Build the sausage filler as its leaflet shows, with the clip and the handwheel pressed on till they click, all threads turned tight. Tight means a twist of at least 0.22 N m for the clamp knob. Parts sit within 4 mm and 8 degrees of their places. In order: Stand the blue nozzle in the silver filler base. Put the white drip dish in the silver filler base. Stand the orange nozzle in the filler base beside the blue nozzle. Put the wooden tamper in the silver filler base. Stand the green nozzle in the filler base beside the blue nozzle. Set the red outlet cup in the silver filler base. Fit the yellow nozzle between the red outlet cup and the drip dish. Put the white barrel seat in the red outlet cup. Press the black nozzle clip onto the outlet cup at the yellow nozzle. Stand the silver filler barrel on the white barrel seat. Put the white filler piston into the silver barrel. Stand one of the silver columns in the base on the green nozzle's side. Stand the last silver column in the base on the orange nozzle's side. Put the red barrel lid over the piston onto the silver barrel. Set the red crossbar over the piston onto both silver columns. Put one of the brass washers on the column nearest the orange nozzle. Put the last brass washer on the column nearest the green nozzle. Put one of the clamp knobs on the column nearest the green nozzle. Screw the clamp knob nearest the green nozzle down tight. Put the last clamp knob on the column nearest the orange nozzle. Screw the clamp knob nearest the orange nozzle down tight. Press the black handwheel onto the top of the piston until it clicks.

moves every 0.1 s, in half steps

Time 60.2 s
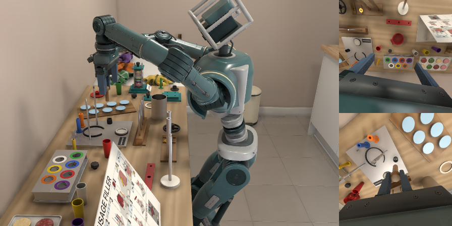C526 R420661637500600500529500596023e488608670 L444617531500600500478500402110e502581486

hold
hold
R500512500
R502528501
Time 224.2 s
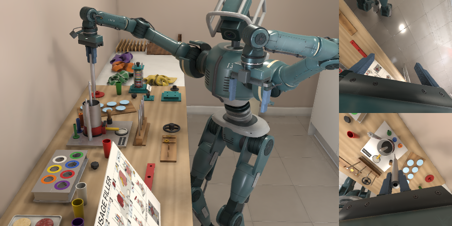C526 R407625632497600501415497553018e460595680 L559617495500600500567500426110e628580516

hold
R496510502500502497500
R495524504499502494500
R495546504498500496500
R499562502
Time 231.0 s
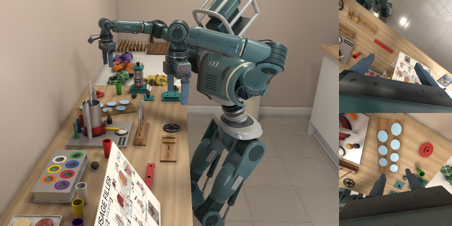C526 R414648695499600499441500581054e482606726 L504617511500600500535500406110e576580504

R491516513496512505500
R483528523495520506500
R479538529496526509500
R474544533493532512500
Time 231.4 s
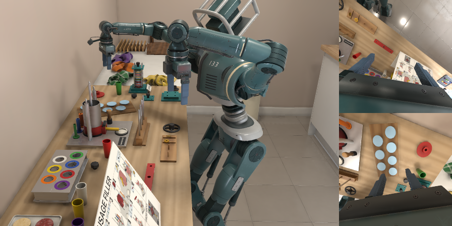C526 R411654700494600497453500588054e484609728 L504617511500600500535500406110e576580504

R472546534495534514500
R473546537495534514500
R472546539497534515500
R472546539497534515500
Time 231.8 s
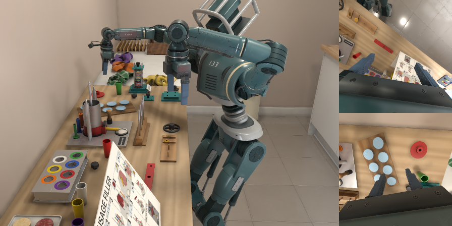C526 R405664708483598496477500597054e486614731 L504617511500600500535500406110e576580504

R472546539498532516500
R472546539499532514500
R472546539499534514500
R470546540501534516500
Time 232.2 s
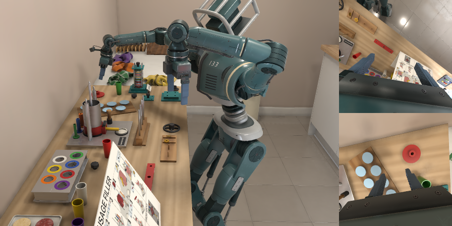C526 R398674716472596500502500600054e487618733 L504617511500600500535500406110e576580504

R473546540502534514500
R473544540504534515500
R472546542504534515500
R472546542504534515500
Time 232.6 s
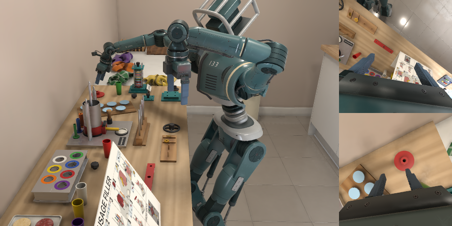C526 R392684725463592511527500596054e486620732 L504617511500600500535500406110e576580504

R475544541505534514500
R476542539506532512500
R477536535506528512500e482520484
R484528525506520509500
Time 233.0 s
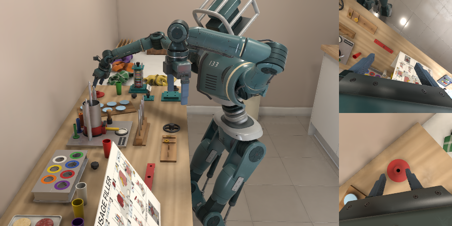C526 R387693734459588523549500587054e482624729 L504617511500600500535500406110e576581504

R491518516504512505500
R494506508500506503500
R496504505502504501500
hold
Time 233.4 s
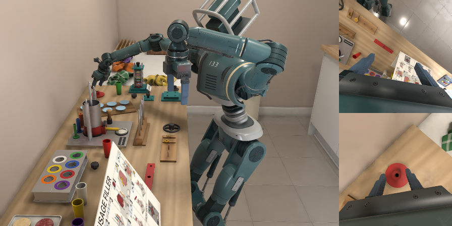C526 R386695736458587527555500584054e480625727 L504617511500600500535500406110e576581504

hold
hold
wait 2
R500514500
R499528502
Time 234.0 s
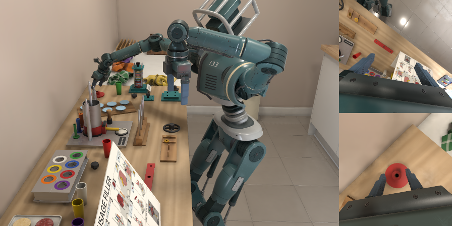C526 R386697736458586528555500583054e480625727 L504617511500600500535500406110e576581504

R499538502
R500540500497498500500
R501534498
R500522500500500500500
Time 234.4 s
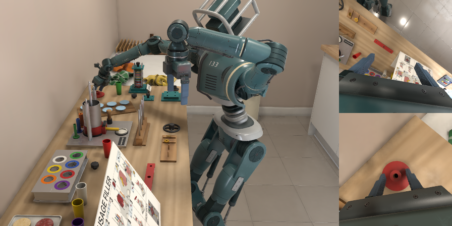C526 R386704736458587527554501584054e478628725 L504617511500600500535500406110e576581504

R498510499
R500504500
hold
R500500500500500500460
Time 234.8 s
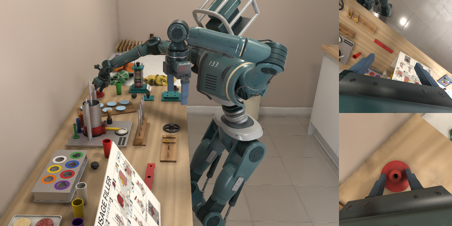C526 R385706736458587527555500584054e478629725 L504617511500600500535500406110e576581504

R500500500500500500460
R500500500500500500460
R500500500500500500460
R500500500500500500465
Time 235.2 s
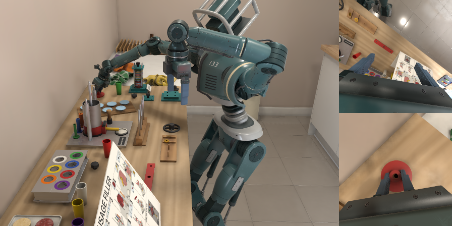C526 R385706736458587527555500584029e478629725 L504617511500600500535500406110e576581504

hold
hold
hold
R500484500
R501464498
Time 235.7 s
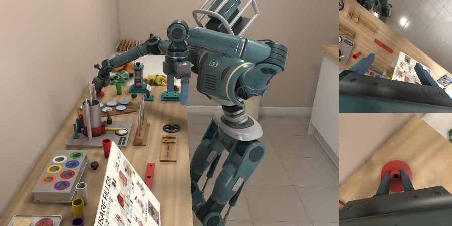C526 R385704736458587527555500584029e478629725 L503617511500600500535500406110e576581504

R503438492500502500500
R507420483500504500500
R515410466500506500500
R524412453500510500500
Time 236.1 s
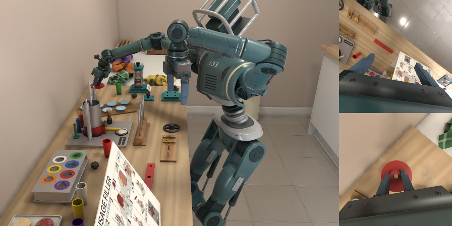C526 R388687731459587528557500582029e482623729 L504617511500600500535500406110e576581504

R530416445502512501500
R531418441502514501500
R532420439500514500500e503474500
R530420438498514499500e499472494
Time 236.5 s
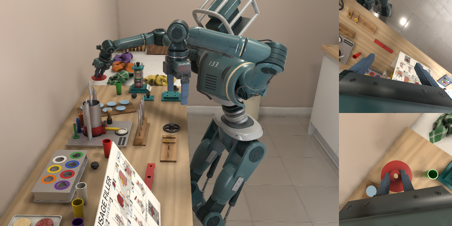C526 R395670719462587533565500576029e485618731 L504617511500600500535500406110e576581504

R530420438500514500500e497468490
R532422439500514500500
R532420439500514500500
R532422439501512498500
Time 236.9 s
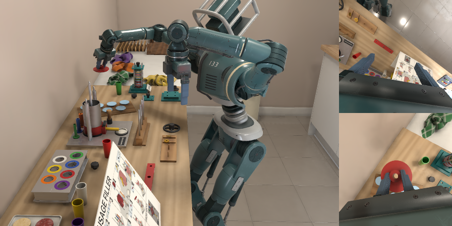C526 R402653706465586536573501569029e483612729 L504617511500600500535500406110e576581504

R530420438501512498500
R530420438500514500500
R530426442500514500500
R527436450500510500500
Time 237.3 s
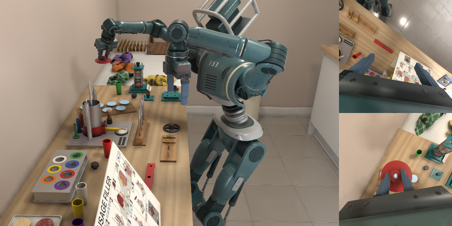C526 R408637693469586540579500562029e480605722 L504617511500600500535500406110e576581504

R519452464500508500500
R511470478
R504486491
R501492496500502500500e501490496
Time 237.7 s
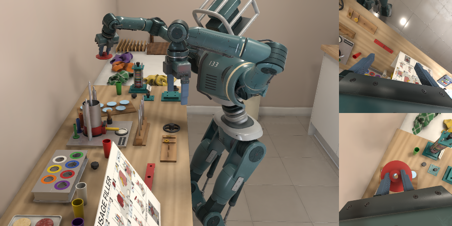C526 R410631689470587540580500559029e479601719 L504617511500600500535500406110e576581504

R501496498e502490497
R501498498500500500500
hold
hold
hold
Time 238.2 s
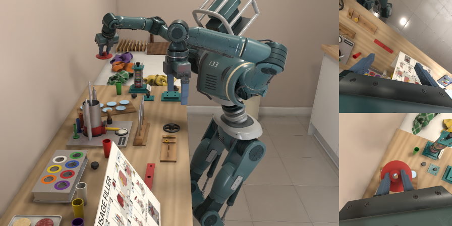C526 R410631689470587540581500559029e479600718 L504617511500600500535500406110e576581504

B500501504
B500504516
B500507532
B499511548
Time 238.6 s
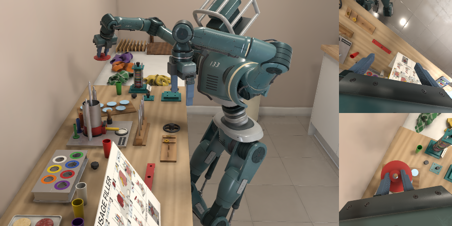C526 R408631681469587539578500563029e475600713 L509616507500600500539500408110e582581503

B499514560
B498516566
B498516569
B499515565
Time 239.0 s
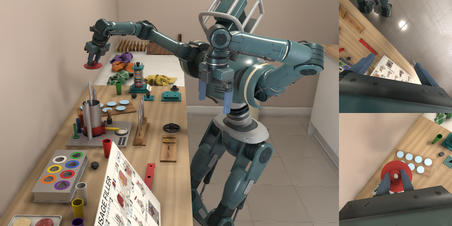C526 R403631643462587532565500576029e463600688 L536617492500600500556500417110e608581503

B499514558
B499511546
B500507532
B500503515
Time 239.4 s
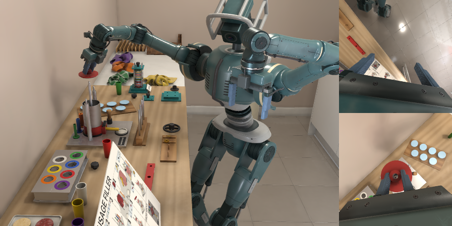C526 R405631615457586527553500585029e457600668 L558617484500600501567501426110e627581505

hold
hold
hold
hold
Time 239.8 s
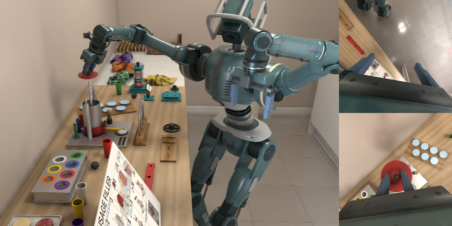C526 R405631614457587526552500585029e457600667 L558617484500600500567500426110e628581506

R501500498
R500504500
R500512500
R502518501
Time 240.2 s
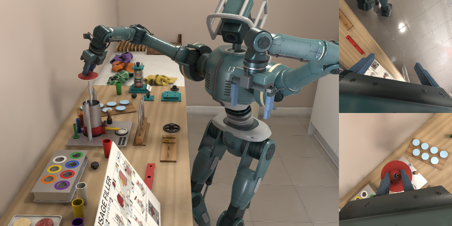C526 R405632614457587526552500585029e457600667 L558617484500600500567500426110e628581505

R502514501
hold
hold
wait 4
R500496500
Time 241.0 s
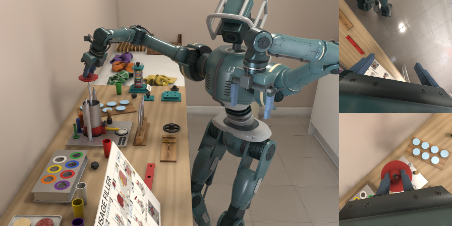C526 R405634614457587526552500585029e457601668 L558617484500600500567500426110e628581505

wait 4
R501500498
hold
hold
hold
R500508500
R500516503498500499500
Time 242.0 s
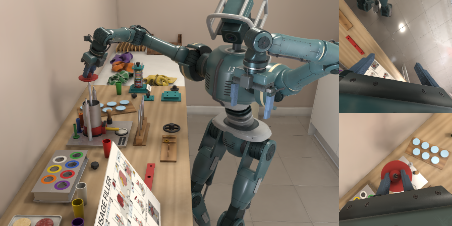C526 R405634614457587526552500585029e457601668 L558617484500600500567500426110e628581505

R500514503
hold
hold
hold
R500500500
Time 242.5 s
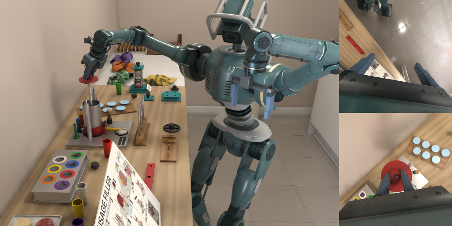C526 R405636614458587526552500585029e456602668 L558617484500600500567500426110e628581505

R500506500
R500510500
R500510500
R500510500
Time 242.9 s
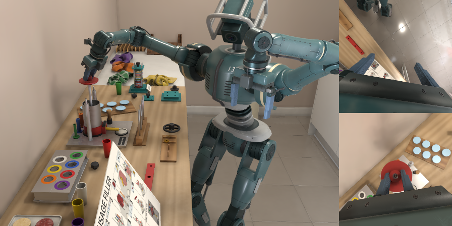C526 R405638614458587526552500585029e456603669 L558617484500600500567500426110e628581505

R500510500
R500508500
R501508498
R501510498
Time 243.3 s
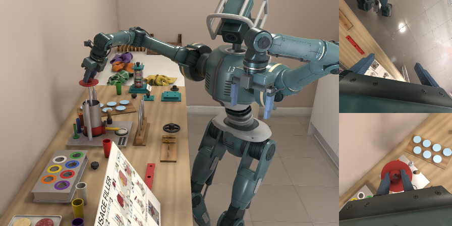C526 R405640614458587526552500585029e456604669 L558617484500600500567500426110e628581505

R502510501
R502508501498500499500
hold
hold
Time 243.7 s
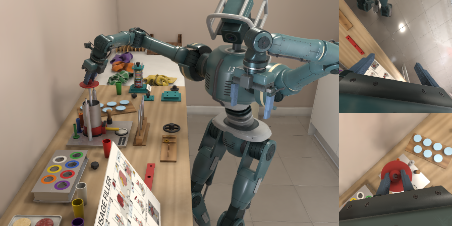C526 R405642614458587525552501585029e456605669 L558617484500600500567500426110e628581505

hold
R500512500
R500528500
R500544500
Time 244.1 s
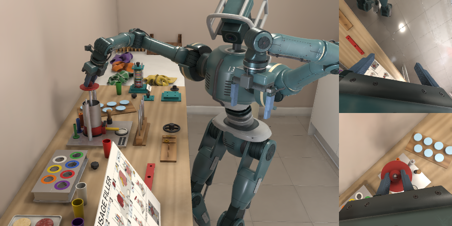C526 R405646614458587525553501585029e456606670 L558617484500600500567500426110e628581505

R500552500
R500556500502500501500
R500552500
R501544498
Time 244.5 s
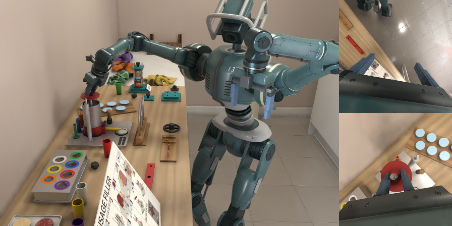C526 R405658614458587526553500585029e455610670 L558617484500600500567500426110e628581505

R500536500e498504499
R500524500
R501516498
R501510498
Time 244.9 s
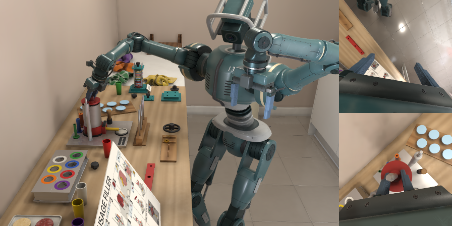C526 R405663614458587526553500585029e454611670 L558617484500600500567500426110e628580505

hold
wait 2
R500500500
R500502500
R502506501
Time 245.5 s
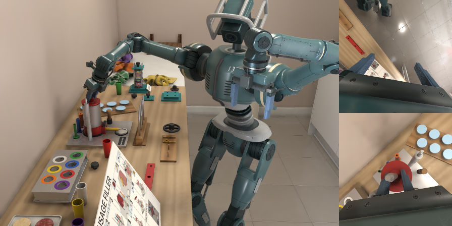C526 R405664614458587526552500585029e454611670 L558617484500600500567500426110e628581505

R502506501
R500506500
R500506500
R500506500
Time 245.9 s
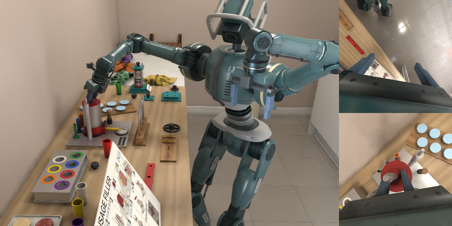C526 R405665614458587526552500585029e454612670 L558617484500600500567500426110e628581505

hold
hold
R500500500
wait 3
R500500500500500500513
hold
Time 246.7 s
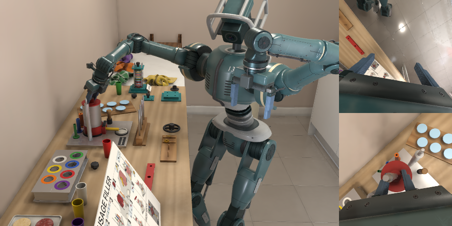C526 R405665614458587526552500585038e454612670 L558617484500600500567500426110e628581505

hold
hold
hold
R500488500
R499470502500500500491
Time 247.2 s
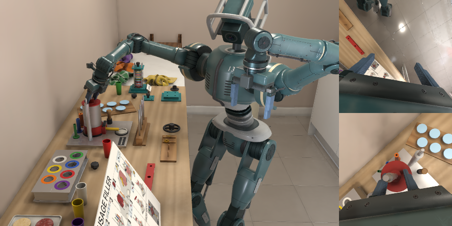C526 R405664614458587526552500585042e454611670 L558617484500600500567500426110e628581505

R501440498500498500500
R506416492500496497475
R512406484500492497500
R515406476500486497485
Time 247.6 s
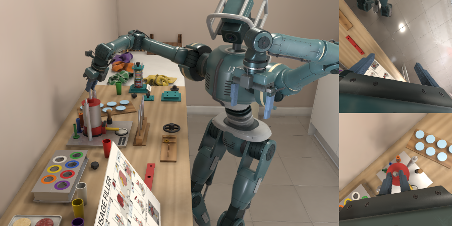C526 R406648613458588524550500587015e455607670 L558617484500600500567500426110e628580505

R516430475498484496500
R517454473497484498494e506476492
R525484466498480496494
R532510456496474495504
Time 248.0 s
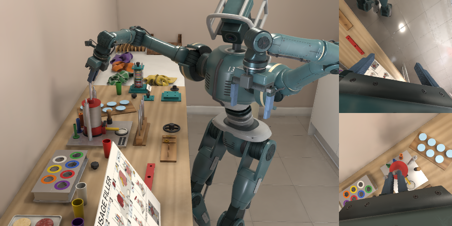C526 R410638607458589518538499593011e456602667 L558617484500600500567500426110e628581505

R536528447495468494500
R540534442496464492507
R544538443497464490500
R545538441497464490504
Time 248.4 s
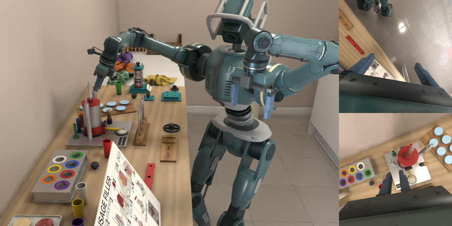C526 R419645595460592506513500599020e455604665 L558617484500600500567500426110e628581505

R545538441498464489500
R545538441500462490504e493502475
R545538441500462490500e494500474
R547536443500464490505
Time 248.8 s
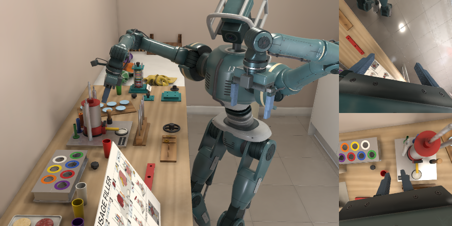C526 R428653582467594495486500599028e453605660 L558617484500600500567500426110e628580505

R546536444501464491500
R546536444501464491504
R546536444501464491500
R546534444504464491504
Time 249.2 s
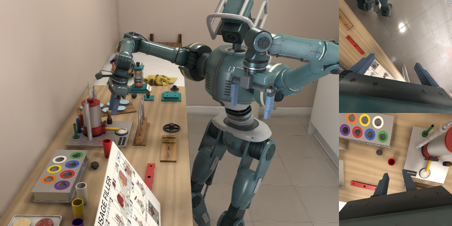C526 R438661570475596489460500592037e452607651 L558617484500600500567500426110e628580505

R545536446504462491500
R545536446504462491504
R546536447505464494500
R547536445505464494504
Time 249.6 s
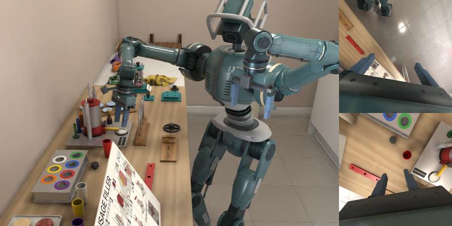C526 R448668558484598487436500577045e451610640 L558617484500600500567500426110e628580505

R547536445505464494500e506510440
R545536446508464493504
R543536447506464495500
R546538447506462495500
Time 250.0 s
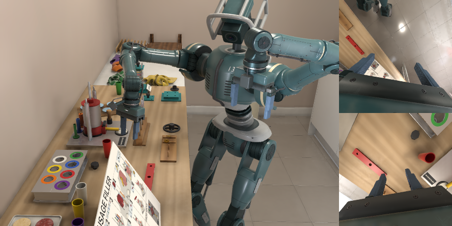C526 R458676546492599489418500557053e453613627 L558617484500600500567500426110e628581505

R545540449506464495500
R543542447508464496503
R543544447508464496500
R545546449508464496500
